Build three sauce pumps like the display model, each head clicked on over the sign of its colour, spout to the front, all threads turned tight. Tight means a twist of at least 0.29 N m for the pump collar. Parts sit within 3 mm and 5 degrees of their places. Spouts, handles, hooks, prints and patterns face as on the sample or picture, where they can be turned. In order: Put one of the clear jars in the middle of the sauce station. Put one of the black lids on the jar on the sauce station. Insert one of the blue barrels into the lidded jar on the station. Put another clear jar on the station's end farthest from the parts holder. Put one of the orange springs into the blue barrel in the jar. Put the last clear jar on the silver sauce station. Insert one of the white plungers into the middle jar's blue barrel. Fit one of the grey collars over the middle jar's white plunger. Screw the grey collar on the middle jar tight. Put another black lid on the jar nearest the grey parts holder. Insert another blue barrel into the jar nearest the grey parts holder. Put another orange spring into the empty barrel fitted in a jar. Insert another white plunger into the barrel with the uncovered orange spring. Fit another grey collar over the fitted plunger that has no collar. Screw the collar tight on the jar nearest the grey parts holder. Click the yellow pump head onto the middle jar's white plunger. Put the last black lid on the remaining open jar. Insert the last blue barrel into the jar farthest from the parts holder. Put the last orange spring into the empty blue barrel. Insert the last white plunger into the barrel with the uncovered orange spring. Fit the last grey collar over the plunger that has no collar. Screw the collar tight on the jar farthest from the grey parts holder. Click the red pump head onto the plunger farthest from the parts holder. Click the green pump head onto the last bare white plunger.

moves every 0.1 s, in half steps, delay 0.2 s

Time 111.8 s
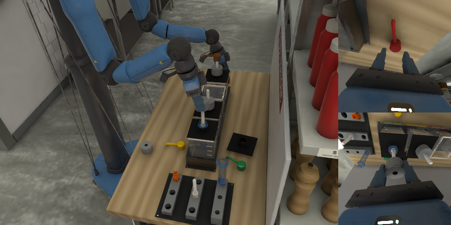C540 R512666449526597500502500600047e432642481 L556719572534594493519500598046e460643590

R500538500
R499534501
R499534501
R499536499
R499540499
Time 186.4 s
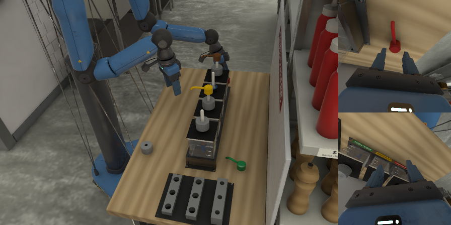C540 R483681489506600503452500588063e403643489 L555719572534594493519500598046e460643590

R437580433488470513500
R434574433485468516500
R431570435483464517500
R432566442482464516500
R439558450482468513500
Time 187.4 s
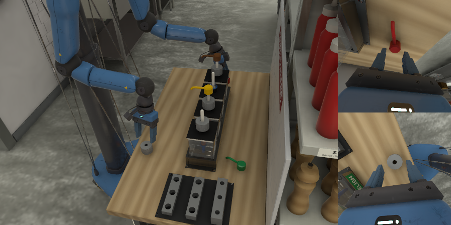C540 R453716461487597478414500552063e387639498 L555719572534594493519500598046e460643590

R501506499
hold
hold
hold
R501508499
R503520497
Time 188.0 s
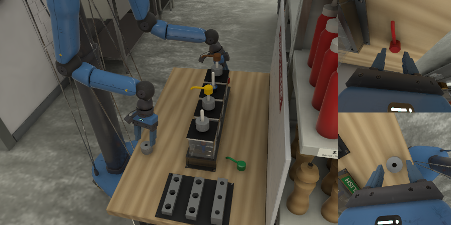C540 R453718461487597478414500551063e388639498 L555719572534594493519500598046e460643590

R503534497
R501540499
R500532500
R497520500
hold
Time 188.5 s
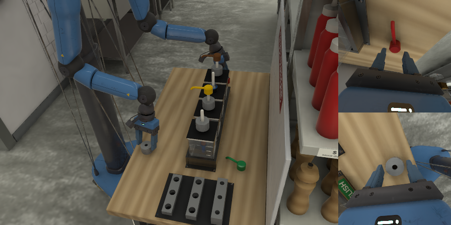C540 R453726460486597478414500551063e391640497 L555719572534594493519500598046e460643590

R500502500
R503500500501502499472
hold
R500500500500500500500
hold
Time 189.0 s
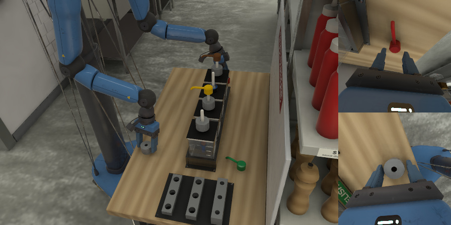C540 R453727460487597478415500552063e391640497 L555719572534594493519500598046e460643590

hold
hold
hold
hold
R500488500
R501476501500498500500
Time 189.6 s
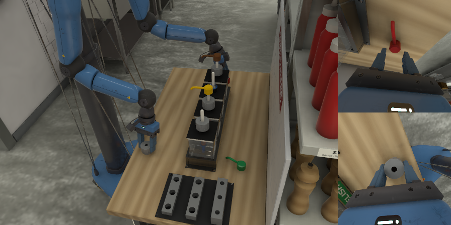C540 R453727460487597478415500552048e391640497 L555719572534594493519500598046e460643590

R509464508500492500500
R519454515500486500500
R535444527500474500500
R550436538500462500500
R558430544500456500500
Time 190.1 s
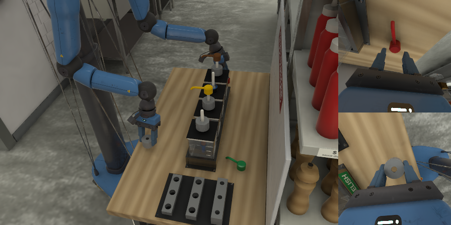C540 R458716464490597476409500541048e389639495 L555719572534594493519500598046e460643590

R561430547500452500500
R558432550500450500500
R555432553500448500500
R549432552501444501500
R548434554501444501500
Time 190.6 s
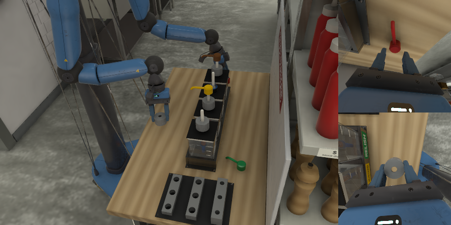C540 R472699476500596474400501501048e392641488 L555719572534594493519500598046e460643590

R551436554500446500500
R556436554500446500500
R567438551500450500500
R578440546500458500500
R587440540500462500500
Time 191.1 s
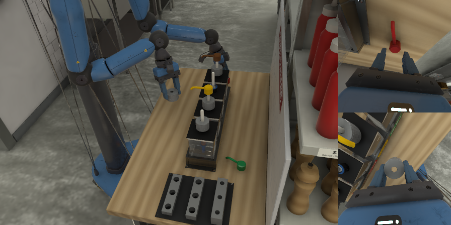C540 R489679492514596478416500446048e406643486 L555719572534594493519500598046e460643590

R591442539500466500500
R594446537500468500500
R594450534501470499500
R586462530501474499500
R574474525500480500500
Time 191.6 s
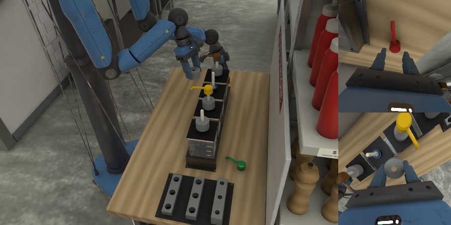C540 R512665502520596483436500423048e428643492 L556719572534594493519500598046e460643590

R557492519500486500500
R540508512501490499500
R518518505
R503518500
R499510499
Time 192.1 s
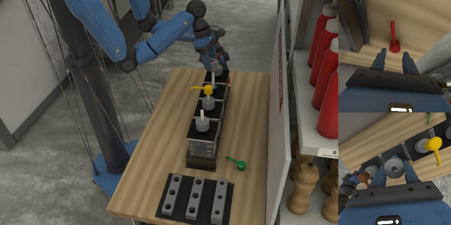C540 R529663507522597487448500414048e445639496 L556719572534594493519500598046e460643590

hold
R499500501
hold
hold
R500500500
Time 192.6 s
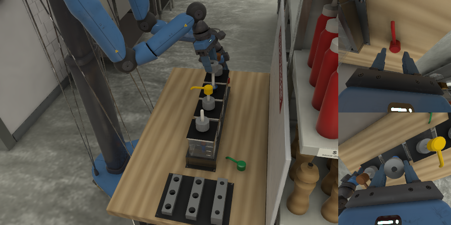C540 R529664507522597487448500415048e445639496 L555719572534594493519500598046e460643590

hold
R500500500500498500500
hold
hold
R500508500499502501500
R501520499
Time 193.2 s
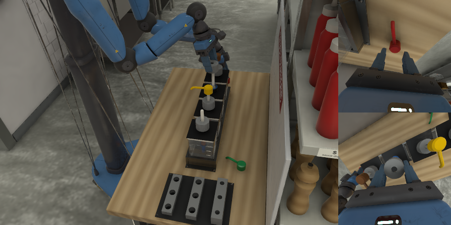C540 R529664507523597487449500414048e445639496 L555719572534594493519500598046e460643590

R501532499
R499542499
R499538499
R500534500
R500532500
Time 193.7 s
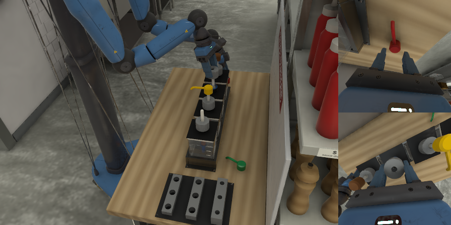C540 R529673507522597486448499415048e442640495 L555719572534594493519500598046e460643590

R500536500
R500538500
R499538501
R499530501
R500520500500500500510
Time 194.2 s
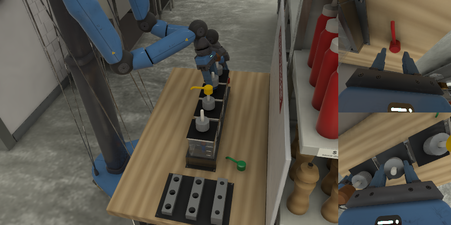C540 R529684507522597486448499415048e440641495 L555719572534594493519500598046e460643590

R500518500500500500500
hold
hold
hold
hold
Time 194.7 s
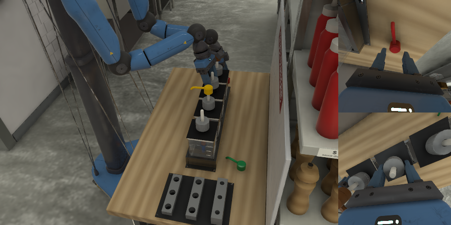C540 R528686507523596486448500415058e439641495 L555719572534594493519500598046e460643590

R497496500501502501500
R497496500508518506500
R499498501516536512500
R500500500519544515500 L500500500
R500500500517544517500
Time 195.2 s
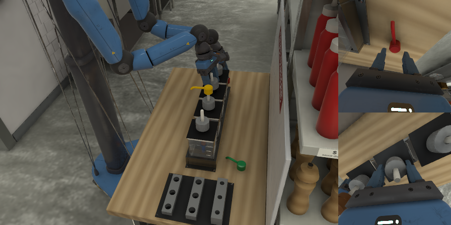C540 R529686507516598489437502423058e443640495 L555719572534594493519500598046e460643590

R500500500516544518500
R499498501513542515477
R497498503508526509500
hold
hold
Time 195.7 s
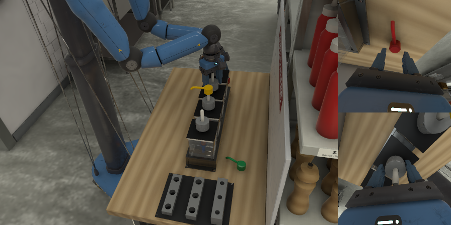C540 R529686508500600500413500452052e450637494 L555719572534594493519500598046e459643590

R500500500500506500500
R500500500500548500500
R500500500500592500500
R500500500500610500500
R499500499501614499500
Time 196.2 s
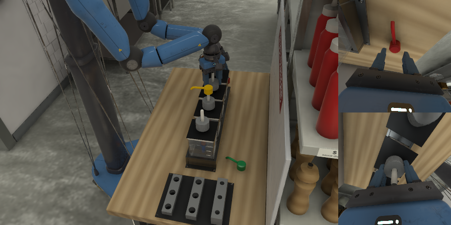C540 R529686508500600500403500476049e450637494 L555719572534594493519500598046e459643590

R497500500501616499500
R497500500501614499500
R497502500501614501500
R499502499501614501500
R499502499501614501500
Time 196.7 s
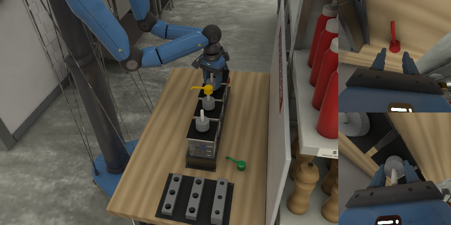C540 R529686508501600500442501581049e450637494 L555719572534594493519500598046e459643590

R497502500503614500500
R499502501501616499500
R497502503501616499500
R499502501501614499500
R499502501500614500500
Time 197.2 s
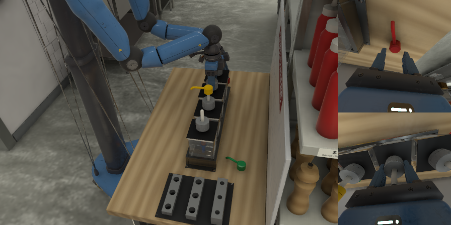C540 R529687507500600500546500589049e450637494 L555719572534594493519500598046e460643590

R500502503501614501500
R500502503501614499500
R500502503501614499500
R500502503501616499500
R501502501501616499500
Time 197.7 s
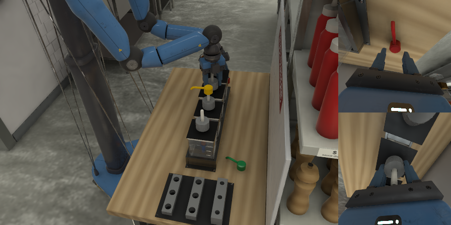C540 R529687507500600500599500511049e451637494 L555719572534594493519500598046e459643590

R501502501500614497500
R501500501500614497500
R501500501500606500510
R501500501500566500509
hold
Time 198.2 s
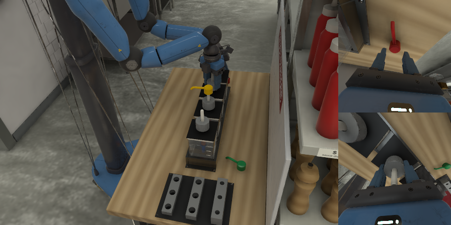C540 R528687507500600500548500412049e450637494 L555719572534594493519500598046e459643590

R501500501499504499500
R500500500499492499500
R500500500500450500500
R500500500500408500500
R500500500500390500500
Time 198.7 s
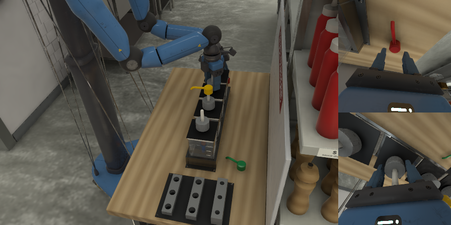C540 R529687508500600500545499411058e450637494 L555719572534594493519500598046e459643590

R500500500500386500500
R500498500500386500500
R500498500499386501500
R500500500499386501500
R500500500500384500500
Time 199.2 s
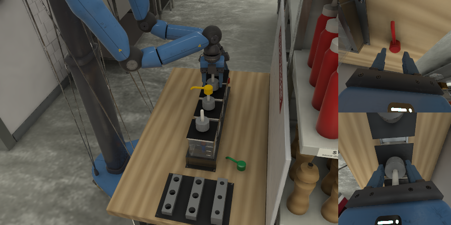C540 R529687507500600500600500506058e450637494 L555719572534594493519500598046e459643590

R500498500500384500500
R499500499500386500500
R500500500500386500500
R499500501500386500500
R499498501500386500500
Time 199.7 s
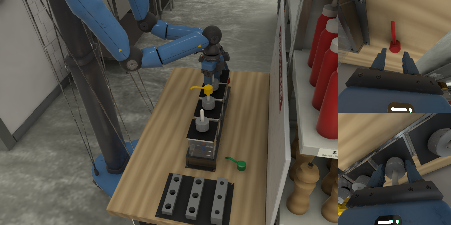C540 R529687507500600500550500587058e450637494 L555719572534594493519500598046e459643590

R500500500500384500500
R500500500497384500500
R500500500497386500500
R500500500500386500500
R499498499500386500500
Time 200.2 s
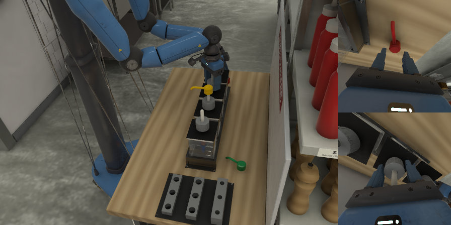C540 R529687508500600500445501584058e450637494 L555719572534594493519500598046e459643590

R499498499500386500500
R500500500500386500500
R500500500499384501500
R500500500497392500477
R500498500500434500500
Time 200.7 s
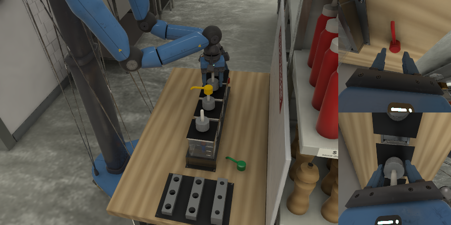C540 R529687507500600500401500490058e450637494 L555719572534594493519500598046e459643590

hold
hold
R499500501500500500500
hold
hold
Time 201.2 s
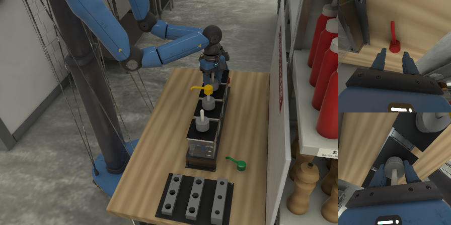C540 R529687507500600500413500451049e450637494 L555719572534594493519500598046e459643590

R500500500
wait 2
R500500500500548500500
R500502500500598500500
R500502500500614500500
R500502500500614500500
R500502500501614499500
R500502500501614499500
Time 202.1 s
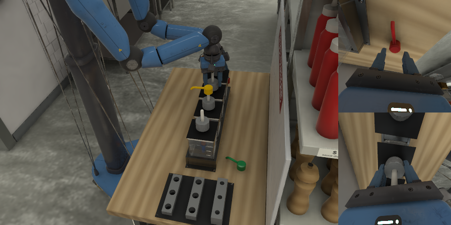C540 R529687507500600500402500518049e451637494 L555719572534594493519500598046e459643590

R500502500500614500500
R500502500501614499500
R500502500501614499500
R500502500500614500500
R499502501501616499500
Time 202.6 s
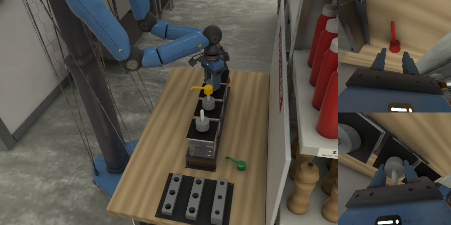C540 R529687507500600500471500596049e451637494 L555719572534594493519500598046e459643590

R499502501500616497500
R500502500500614500500
R500502500500614500500
R500502500499614499500
R500502500500614497500
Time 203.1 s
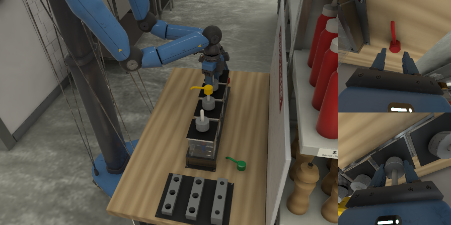C540 R529687507499600500572500569049e451637494 L555719572534594493519500598046e459643590

R500502500499616499500
R500502500500616500500
R500502500499614499500
R500500500499614499500
R500502500499614499500
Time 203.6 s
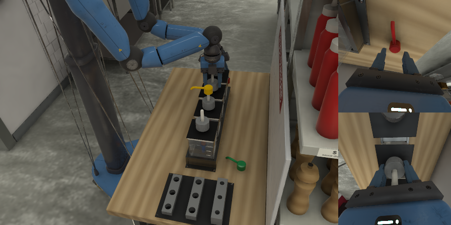C540 R529687507500600500594500467049e451637494 L555719572534594493519500598046e459643590

R500502500500606500510
R500500500499566499509
R500500500499522499500
R500500500500504500500
hold
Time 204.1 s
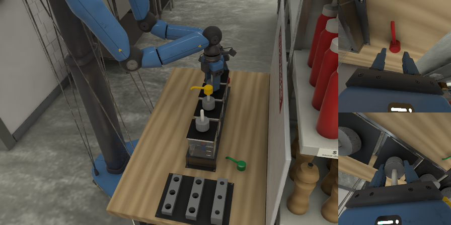C540 R529687507500600500539500408049e450637494 L555719572534594493519500598046e459643590

R500500500
R500500500500492500500
R500500500500450500500
R500498500499408499500
R500498500499390499500
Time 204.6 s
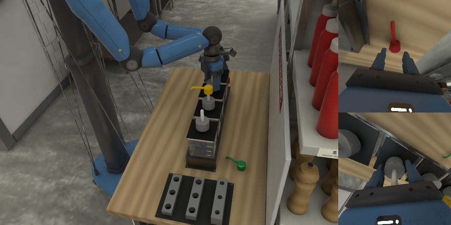C540 R529688507500600500540500408058e450637494 L555719572534594493519500598046e459643590

R499500501500386500500
R499500501499386501500
R500500500499386501500
R500500500500386500500
R500500500500386500500
